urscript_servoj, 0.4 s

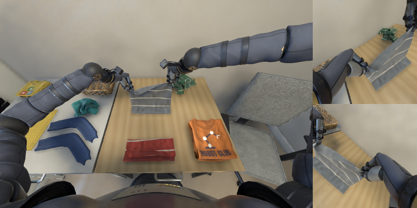R joints 116 30 -125 104 70 -42 75, 582 -72 1012, 0 10 -99, 97 24 2, 0, tips 15 41 125, 23 50 125, 4 48 126, -13 47 122, -27 49 110. L joints 59 50 -59 105 64 -59 43, 574 145 971, -7 -34 -94, -97 23 -2, 0, tips 13 -43 125, 22 -50 126, 4 -51 126, -13 -47 122, -28 -49 110. Torso joints 702. Base. Head 0 52. Camera 125 0 1407, 61 0 -79, 0 -100 0
servoj([2.0330, 0.5288, -2.1735, 1.8196, 1.2297, -0.7347, 1.3047]) # right
rq_move(255) # right
set_thumb([0.015, 0.041, 0.125]) # right
set_index([0.023, 0.050, 0.125]) # right
set_middle([0.004, 0.048, 0.126]) # right
set_ring([-0.013, 0.047, 0.122]) # right
set_little([-0.027, 0.049, 0.110]) # right
servoj([1.0357, 0.8651, -1.0375, 1.8292, 1.1206, -1.0311, 0.7574]) # left
rq_move(255) # left
set_thumb([0.013, -0.043, 0.125]) # left
set_index([0.022, -0.050, 0.126]) # left
set_middle([0.004, -0.051, 0.126]) # left
set_ring([-0.013, -0.047, 0.122]) # left
set_little([-0.028, -0.049, 0.110]) # left
set_torso([0.702])
set_base([0.000, 0.000, 0.0000])
set_head([0.0009, 0.9085])

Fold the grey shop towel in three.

servoj([1.9707, 0.4830, -2.1985, 1.7150, 1.2437, -0.6821, 1.2617]) # right
set_thumb([0.017, 0.063, 0.116]) # right
set_index([0.020, 0.037, 0.121]) # right
set_middle([0.005, 0.041, 0.123]) # right
servoj([1.0357, 0.8178, -1.0800, 1.7116, 1.1296, -0.9713, 0.6940]) # left
set_thumb([0.017, -0.065, 0.116]) # left
set_index([0.020, -0.037, 0.120]) # left
set_middle([0.004, -0.044, 0.122]) # left
set_head([-0.0009, 0.9080])
